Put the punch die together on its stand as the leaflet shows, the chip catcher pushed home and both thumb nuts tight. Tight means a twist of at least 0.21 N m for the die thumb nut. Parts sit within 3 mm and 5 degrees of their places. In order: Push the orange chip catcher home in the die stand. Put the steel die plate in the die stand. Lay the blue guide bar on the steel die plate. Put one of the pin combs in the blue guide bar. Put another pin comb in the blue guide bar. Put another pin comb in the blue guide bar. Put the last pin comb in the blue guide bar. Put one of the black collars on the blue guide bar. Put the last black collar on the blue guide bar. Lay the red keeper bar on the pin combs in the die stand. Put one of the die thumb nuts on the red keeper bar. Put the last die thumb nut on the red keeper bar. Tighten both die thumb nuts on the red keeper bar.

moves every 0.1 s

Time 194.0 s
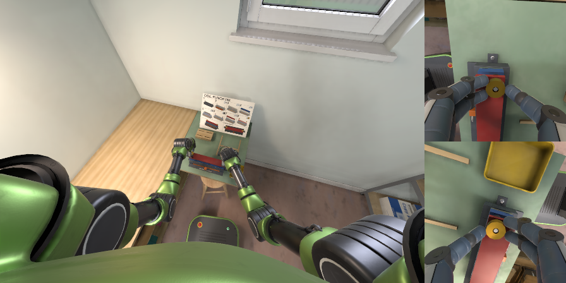C558 R520734353500600500505500400024t500479646i512520647m488520647e549661255 L463734370500600500537500593022t500522645i512483646m488483646e448661269 E507557

R500499499500555500500t500502499i500498499m500499499 L500500499500555499500t500493498i500504499m500503499
R501499500501565500500t500509497i500494498m500494498 L501499499500565499500t500484494i500511496m500510496
R501499500501572499500t500518492i500488495m500489495 L501498499501571499500t500476489i500516493m500516493
R501499500501575499500t500524489i500484494m500484494 L501498498501574498500t500474487i500518492m500518492
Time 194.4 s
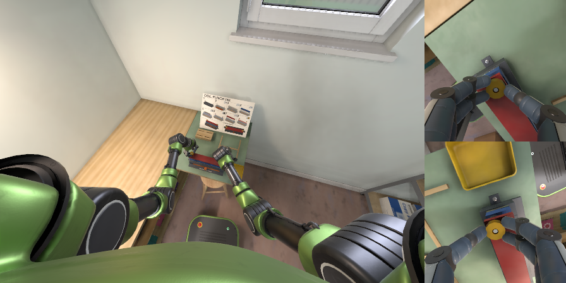C558 R520735353499600499444499417018t500481645i512517646m488516645e545659261 L463735370499600499586501552017t500520644i512486645m488486645e447659276 E507557

R501498499501576499500i500483493 L501498498500575498500t500474487i500518492m500518492
R500498498500576499500t500523490i500482493m500484494 L501498498500576498500t500474487i500520491m500519492
R500498498500576499500t500523489i500481492 L501497497499576499500
R500498498499577499500 L501497497499576499500t500474488
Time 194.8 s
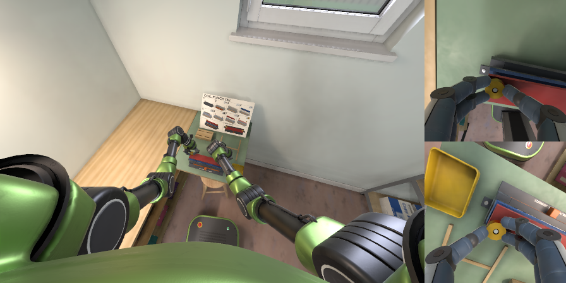C558 R520735353499600501401499486016t500482644i512516646m488515645e538653274 L463735370499600501596501472016t500519644i512486645m488486645e446653291 E507557

R500498498499577499500i500482493 L500497497499575499500
R500498498499576499500 L500497497498575499500
R499498498499576500500 L500498497498575500500
R499497498499576500500 L500498497498575500500
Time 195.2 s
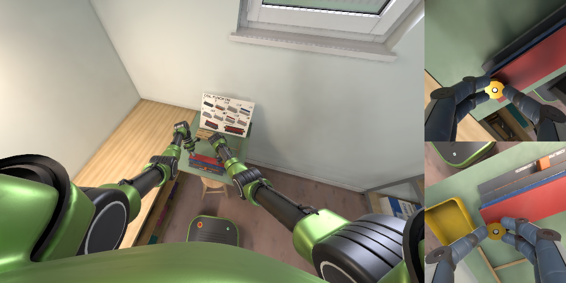C558 R520735352500600501423499564016t500482644i512516646m488515645e535643289 L462735370500600501544501410015t500518644i512485645m488486645e450644305 E507557

R499498498499577501500 L500497497499575500500
R499498498499577501500 L500497497499575500500t500476489i500520491
R499498498499577501500 L499498497499575501500
R499498499499577502500 L499498497499576501500
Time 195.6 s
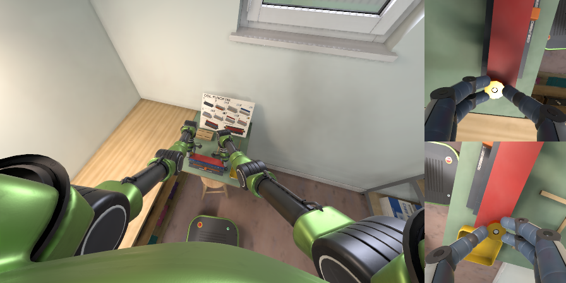C558 R520735352502600501496499600016t500482644i512516646m488515645e539640294 L462735369501600501465501407015t500518644i512485645m488486645e456642308 E507557

R498498499500577502500 L499498497499576501500
R499498499500577502500 L499498497500576501500
R499498499501577502500t500522490i500483493 L499498498500576501500t500478490m500519492
R499498500501577502500 L499498498501576501500
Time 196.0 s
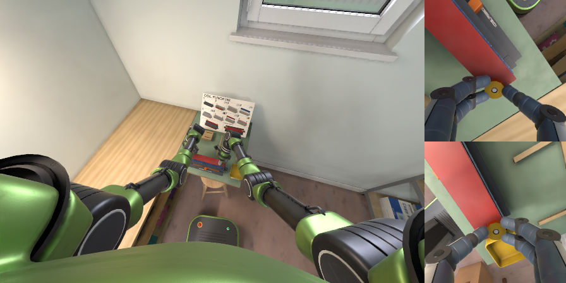C558 R520735352502600500571499570016t500482644i512516646m488515645e546648284 L462735370501600500407501463015t500518644i512485645m488485645e458649296 E507557

R499498500501577502500 L499498498501575501500
R499498500501568503500 L499498498501566502500i500519492
R499498500501556503500 L499498498501555502500
R499498500501537502500 L499498498501537501500
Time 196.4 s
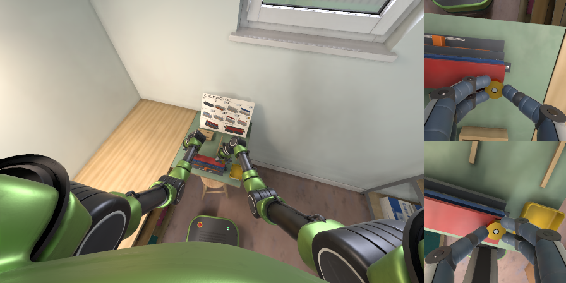C558 R520735352501600499600499503016t500482644i512516646m488515645e550656270 L462735370500600499407500536015t500518644i512485645m488485645e456656283 E507557

R499498499501521502500
hold
hold
L499498498501501500500
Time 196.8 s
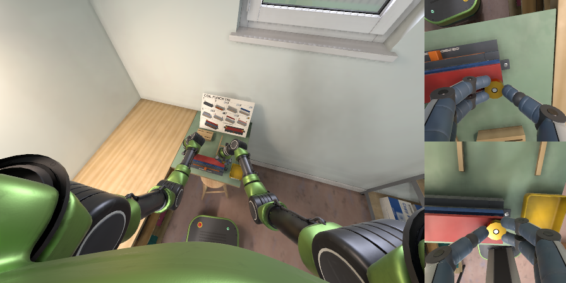C558 R519735352500600499599500485016t500482644i512516646m488515645e550657267 L462735370500600499414500552015t500518644i512485645m488485645e455658279 E507557

hold
R499498499501500500500
Lt500479491
R499498499501498500500t500513495i500490496m500490496 L499498498501497500500t500487495i500511495m500512495
R500497499500493500500t500502499i500498499m500498499 L499497497501492500500t500498499i500502499m500502499
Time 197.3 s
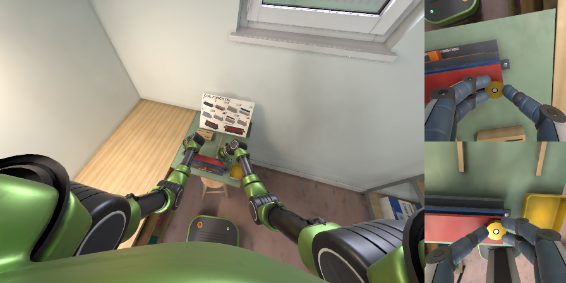C558 R519735352500600500599500486016t500482644i512516646m488515645e550658266 L462735370499600500414499551016t500518644i512485645m488485645e455658279 E507557

R500497499500481500500t500499500i500501500m500501500 L499497497501480499500t500501500i500499500m500499500
R500497499500460500500t500497500i500502500m500502500 L499497497501460499500t500502500i500498500m500498500
R500497499500441500500t500497500i500503500m500503500 L500497498500441499500t500503500i500497500m500498500
R500497499500429500500t500497500i500503500m500504500 L500498499500429500500t500503500i500496500m500498500
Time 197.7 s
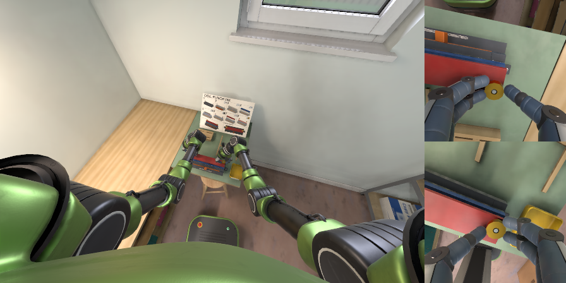C558 R520734353501600500596499529023t500479644i512519646m488518646e550655274 L462734370500600500400500510023t500521644i512483646m488480646e457655286 E507557

R499498499499424500500t500497500 L500498500500424500500m500499499
R500498498499422500500i500503500m500503500 L500498500500423501500t500499500
R500498498498421500500i500503500m500503500 L500497499499422500500m500501499
R500497497498421500500t500499501m500503501 L500497498499422500500t500499500i500497500m500498500
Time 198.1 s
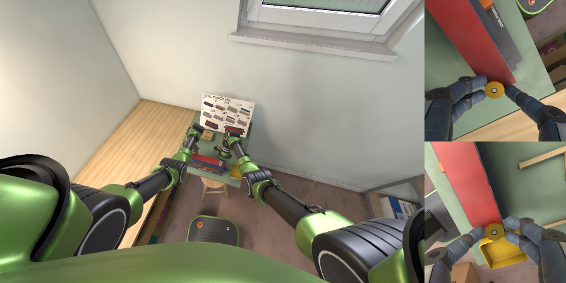C558 R520735353500600501542499591029t500476645i512523646m488522646e545646288 L462734369500600501426501433025t500522644i512480646m488480645e458647300 E507557

R500497496498421500500t500499501m500503501 L500497497499422500500t500502501m500497501
R500497496498421499500t500499501 L500497497499422500500
R501497496499421499500 L500497498499421500500t500503501i500498501m500497501
R501497497499421499500i500501500 L501497498499421499500i500498501
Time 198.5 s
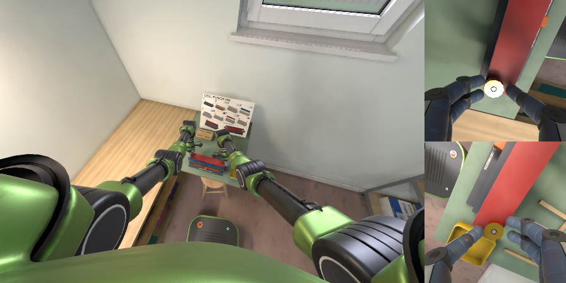C558 R520734353499600501458499591032t500475646i512524646m488524647e538640294 L463734369499600501502501400030t500524645i512477646m488477646e455641308 E507557

R502498497499421499500 L501498498500421499500t500502500
R502498498500421498500 L502498498500422498500
R502498498501421498500 L502498499500422498500t500501500
R502498498501421498500 L502498499500422498500
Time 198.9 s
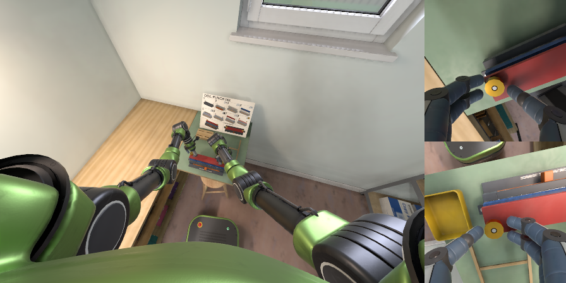C558 R520734353498600500404498528032t500475646i512524646m488524647e536646284 L463734369499600500576501435032t500525645i512476647m488476647e449647301 E507557

R502498498501421498500 L502498499501421499500
R502499499501421498500 L502498500501421499500
R502499499501421499500 L502498500501421499500
R501499499501421499500 L502498500502421499500
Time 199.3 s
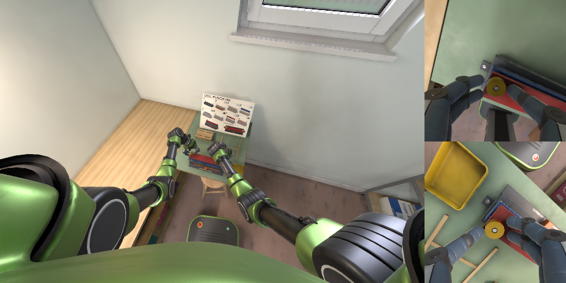C558 R520734353499600498416498445032t500475646i512524646m488524647e540655270 L463734370498600498599502515032t500525645i512476647m488476647e447656286 E507557

R501499500502422500500 L502498500502422499500
R501499500502425500500 L501497500503425499500
R501499500503430501500 L501497501503430499500
R500499501503440501500 L501498502503440500500
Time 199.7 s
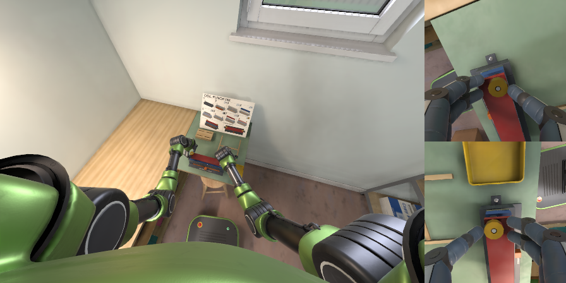C558 R520734353501600498482498402032t500475646i512524646m488524647e547660259 L462734370500600497557502582033t500526645i512476647m488476647e448660273 E507557

R500499501503452501500 L501499502503452500500
R500499502502469501500 L502499502503469500500
R501499501502483501500 L501499501503483500500
L501499500502493500500
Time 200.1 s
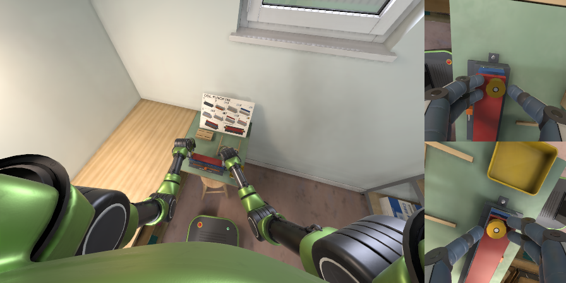C558 R520734353500600500517500401032t500475646i512524646m488524647e549661255 L463734370500600500526500597033t500526645i512476647m488476647e449661269 E507557

hold
hold
hold
R500500499500502500500t500505500i500497500m500496500 L500499500500502500500t500496500i500504500m500504500
R500500499500506500500i500490500m500495500 L500499500500505500500t500490500i500505500m500505500
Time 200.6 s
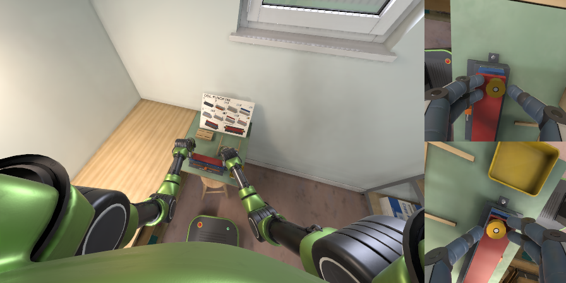C558 R520734353500600500517500402031t500475646i512524646m488524647e550661255 L463734370500600500525500597032t500525645i512476647m488476647e449661269 E507557

R500500499500515500500t500506500 L500499499500515500500t500496500i500505500
R500499499500527500500t500506500i500496500m500495500 L500499499500527500500t500496500i500505500m500505500
R500499499500542500500m500495500 L500499498500542500500t500502500i500505500m500505500
R500499499500555500500t500506498i500496499m500496499 L500499498500555500500t500495498i500502499m500502499
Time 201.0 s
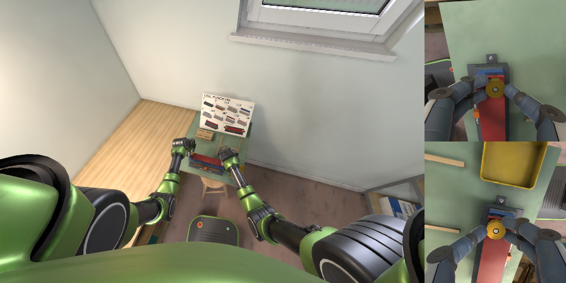C558 R520734353500600500493499400020t500481646i512518647m488518647e548661256 L462734370500600500548500588022t500521646i512482647m488482647e448661270 E507557

R500499499500565500500t500515493i500488496m500490496 L501499498500565500500t500485495i500508497m500508497
R501499499501571499500t500522489i500483493m500486494 L501499499500571499500t500476490i500514494m500514494
R501499499501575499500t500519491i500486494m500489495 L501499499500574499500t500473488i500517493m500516493
R501498498501576498500t500519492i500485495m500489496 L500498498500575498500i500518492m500516493
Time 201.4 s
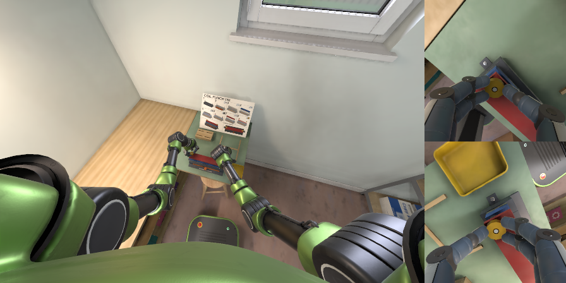C558 R520735353498600500428499431016t500482645i512516646m488515645e543658264 L463735370498600500594502533016t500518645i512484646m488485645e446658279 E507557

R500498498500577499500i500485495m500488496 L500498498500576498500t500477490i500517493m500516494
R500498498499577499500t500520491i500484494 L500498498499576499500t500478490m500515494
R500498498499577499500 L500498498499576499500
R500498498499576499500 L500498498499575500500
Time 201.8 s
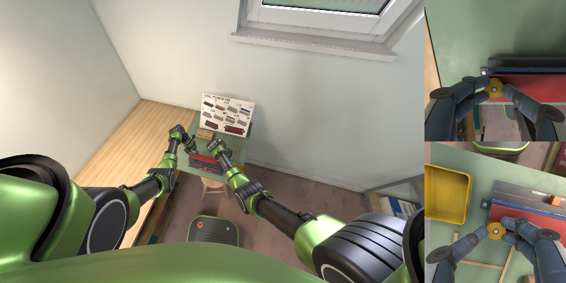C558 R520735353499600501400499507016t500482645i512516646m488515645e536650279 L463735370499600501588501453016t500518644i512484646m488485645e447651295 E507557

R499498498499576499500t500519492 L499498498499575500500
R499498498498576500500 L499498497498576500500
R499498498498576500500 L499498498498576501500
R499498498498577501500 L500498498498576501500
